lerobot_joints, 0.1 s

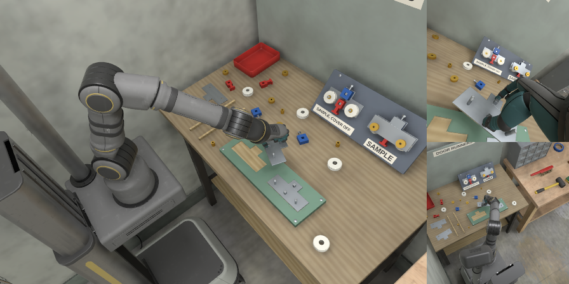R joints 45 11 9 117 44 23 -46, 458 -202 119, 8 18 -98, 92 -39 0, 25, tips 13 13 105, 13 63 105, 5 37 53. Torso joints 542. Base. Camera 70 -662 891, 25 59 -77, 80 -57 -17
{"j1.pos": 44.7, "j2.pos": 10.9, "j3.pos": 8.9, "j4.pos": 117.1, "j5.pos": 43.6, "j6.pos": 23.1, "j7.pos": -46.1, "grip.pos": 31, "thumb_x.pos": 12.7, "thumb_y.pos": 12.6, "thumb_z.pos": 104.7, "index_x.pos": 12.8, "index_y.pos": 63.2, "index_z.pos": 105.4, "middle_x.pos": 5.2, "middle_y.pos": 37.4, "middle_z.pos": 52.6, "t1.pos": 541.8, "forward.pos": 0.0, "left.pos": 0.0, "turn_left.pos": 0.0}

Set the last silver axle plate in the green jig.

{"j1.pos": 50.0, "j2.pos": 9.2, "j3.pos": 15.6, "j4.pos": 126.3, "j5.pos": 57.8, "j6.pos": 28.9, "j7.pos": -74.4, "grip.pos": 12, "thumb_x.pos": 14.6, "thumb_y.pos": 34.3, "thumb_z.pos": 100.4, "index_x.pos": 15.0, "index_y.pos": 42.3, "index_z.pos": 99.4, "middle_x.pos": 5.2, "middle_y.pos": 37.4, "middle_z.pos": 52.5, "t1.pos": 541.8, "forward.pos": -0.1, "left.pos": 0.1, "turn_left.pos": 0.0}
